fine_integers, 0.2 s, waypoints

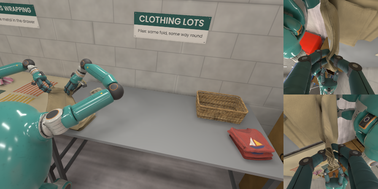R 389 -94 244, -25 53 -81, -94 7 34, 0, tips 0 -8 147, 12 8 147, -12 8 148. L 393 56 233, -27 -75 -61, 94 -6 -34, 0, tips 0 4 144, 12 -10 147, -12 -11 146. Base. Camera -439 -762 828, 84 17 -52, 22 -97 4
38925,-9440,24362,-18336,21802,8916,0,0,-798,14654,1151,782,14734,-1152,797,14787,39266,5581,23251,17139,18834,-11622,0,0,417,14438,1152,-1037,14720,-1152,-1110,14607,0,0,0

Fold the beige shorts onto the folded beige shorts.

40883,-9107,22688,-18349,21988,9821,0,0,2116,12849,1151,-1473,13510,-1151,-1539,13526,41030,5947,21586,16688,19238,-12371,0,0,-1914,12992,1151,1168,13631,-1152,848,13680,5,-13,0
